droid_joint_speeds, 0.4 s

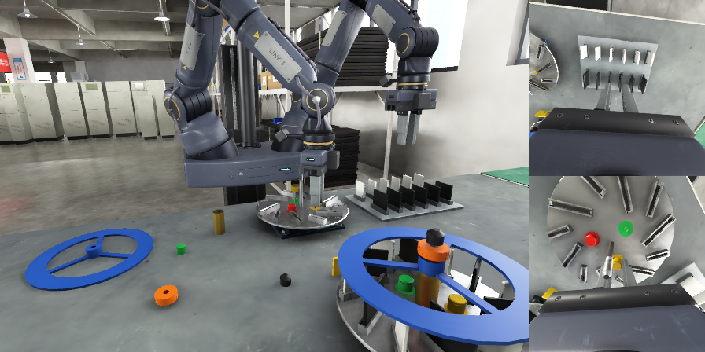R joints -31 55 5 97 -30 43 10, 410 55 57, 0 1 -100, -75 66 1, 17. L joints 12 12 1 113 -25 53 4, 379 316 172, 0 0 -100, 0 100 0, 19. Torso joints 526. Base. Camera 975 -228 296, -92 26 -28, 28 96 -3

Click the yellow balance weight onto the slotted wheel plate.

[-0.02, 0.01, 0.00, 0.02, -0.06, 0.00, -0.07, 1.00, 0.00, 0.00, 0.00, 0.00, 0.00, 0.00, 0.00, 0.83, 0.001, 0.000, 0.000, 0.000]
